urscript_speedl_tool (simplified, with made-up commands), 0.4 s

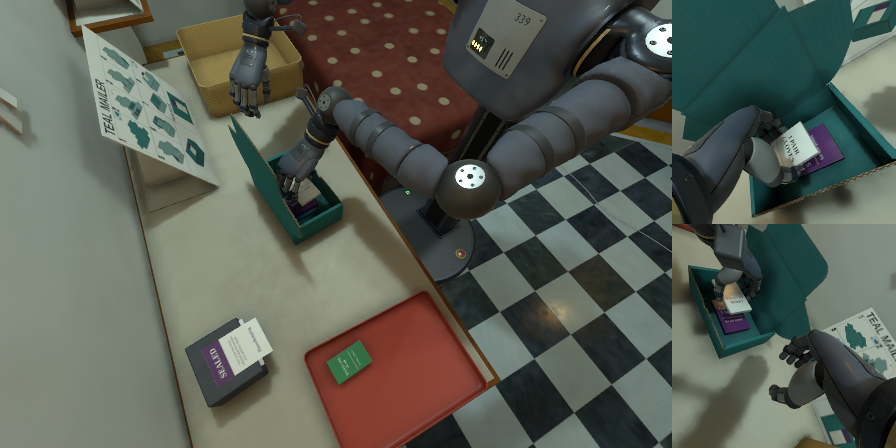R -178 547 645, 0 100 0, -35 0 -94, 44, tips 15 18 124, 21 76 125, 4 76 125, -13 77 121, -27 78 110. L -80 620 455, 1 100 0, 80 -1 60, 55, tips 15 -10 124, 21 -80 125, 4 -80 125, -13 -79 121, -28 -76 109. Camera 1513, 3 88 48, 100 -3 0

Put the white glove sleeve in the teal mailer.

right: speedl(in_tool([0.000, 0.000, 0.000, 0.00, 0.00, 0.00]), a=5)
right: rq_move(138)
right: set_thumb([0.000, 0.000, 0.000])
right: set_index([0.000, 0.000, 0.000])
right: set_middle([0.000, 0.000, 0.000])
right: set_ring([0.000, 0.000, 0.000])
right: set_little([0.000, 0.000, 0.000])
left: speedl(in_tool([0.018, 0.000, 0.122, 0.00, 0.00, 0.05]), a=5)
left: rq_move(148)
left: set_thumb([-0.001, 0.010, 0.002])
left: set_index([0.000, -0.005, 0.002])
left: set_middle([0.000, -0.003, 0.002])
left: set_ring([0.002, 0.000, -0.001])
left: set_little([0.000, 0.000, 0.000])
